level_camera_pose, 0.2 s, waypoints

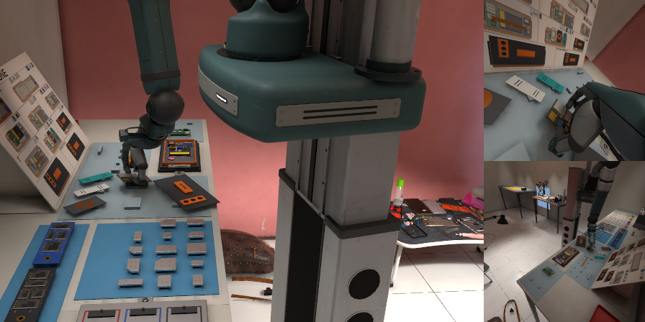R -242 508 1107, -10 99 -7, -53 1 85, 25, tips 16 19 107, 17 74 108, 6 44 68. Base. Camera 527, 1 38 93, 100 -3 0
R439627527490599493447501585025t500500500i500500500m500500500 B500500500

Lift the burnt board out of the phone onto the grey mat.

R439630527491599492447502585010t500503499i501496499m500500501
